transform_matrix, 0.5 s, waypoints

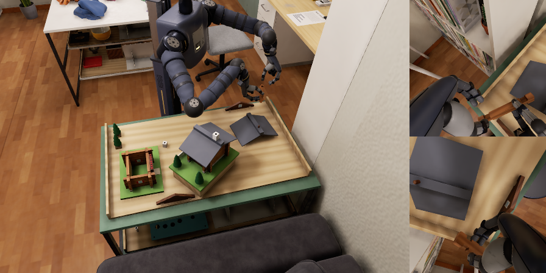R 520 -99 144, 83 36 -42, -41 -12 -90, 18, tips 15 30 124, 23 63 125, 6 63 125, -10 43 56, -22 42 51. L 529 -20 192, -30 -33 -89, -87 -28 40, 30, tips 15 -25 124, 24 -70 126, 6 -69 125, -10 -40 66, -22 -39 60. Base. Camera 761 -1305 1144, -28 61 -74, 91 42 -1
right matrix: 0.381 -0.409 0.829 0.520 -0.923 -0.124 0.363 -0.099 -0.045 -0.904 -0.425 0.144; gripper: 0.018; thumb: 0.015 0.030 0.124; index: 0.023 0.063 0.125; middle: 0.006 0.063 0.125; ring: -0.010 0.043 0.056; little: -0.022 0.042 0.051
left matrix: 0.384 -0.873 -0.302 0.529 -0.901 -0.281 -0.331 -0.020 0.204 0.399 -0.894 0.192; gripper: 0.030; thumb: 0.015 -0.025 0.124; index: 0.024 -0.070 0.126; middle: 0.006 -0.069 0.125; ring: -0.010 -0.040 0.066; little: -0.022 -0.039 0.060
base: 0.000 0.000 0.000

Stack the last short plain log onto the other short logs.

right matrix: 0.381 -0.409 0.829 0.520 -0.923 -0.124 0.363 -0.099 -0.045 -0.904 -0.425 0.145; gripper: 0.004; thumb: 0.017 0.047 0.119; index: 0.022 0.052 0.122; middle: 0.006 0.056 0.122; ring: -0.010 0.042 0.056; little: -0.021 0.041 0.051
left matrix: 0.381 -0.874 -0.301 0.517 -0.901 -0.279 -0.331 -0.032 0.206 0.397 -0.894 0.158; thumb: 0.015 -0.024 0.124; index: 0.024 -0.070 0.125; middle: 0.006 -0.069 0.126; ring: -0.010 -0.041 0.066; little: -0.021 -0.039 0.060
